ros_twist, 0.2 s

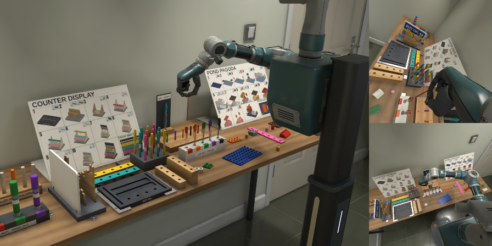R 493 123 265, 1 1 -100, 41 91 1, 0, tips 17 39 106, 19 51 108, 6 44 70, -10 41 62, -21 40 56. Base. Camera -709 1152 785, 71 -60 -37, -64 -77 4

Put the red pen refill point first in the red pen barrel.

twist: {linear: {x: 0.007, y: 0.005, z: -0.031}, angular: {x: 0.00, y: 0.11, z: 0.00}}
gripper: {position: 0.000}
thumb: {thumb_x: 0.000, thumb_y: 0.000, thumb_z: 0.000}
index: {index_x: 0.000, index_y: 0.000, index_z: 0.000}
middle: {middle_x: 0.000, middle_y: 0.000, middle_z: 0.000}
ring: {ring_x: 0.000, ring_y: 0.000, ring_z: 0.000}
little: {little_x: 0.000, little_y: 0.000, little_z: 0.000}
cmd_vel: {linear: {x: 0.000, y: 0.000}, angular: {z: 0.00}}
